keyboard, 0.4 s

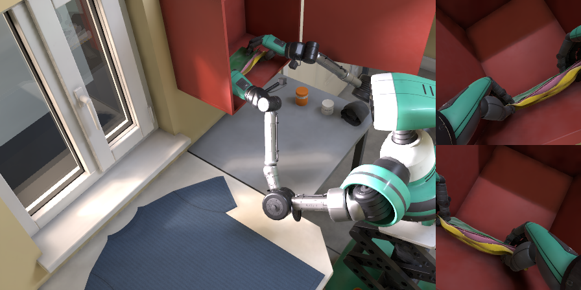R 29 1050 1411, -73 64 22, -55 -75 37, 17, tips 15 31 125, 21 63 125, 4 63 125, -13 64 121, -27 65 109. L -64 1051 1268, -47 63 62, 53 76 -37, 1, tips 14 -37 126, 20 -53 126, 4 -53 126, -12 -47 121, -28 -49 109. Base. Camera 2169, -7 73 68, 100 9 0

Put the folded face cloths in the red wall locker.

R> a2 r4 w1 z10 thumb 1 -4 0 index 0 4 0 middle 0 3 0 ring 0 4 0 little 0 4 0 L> x1
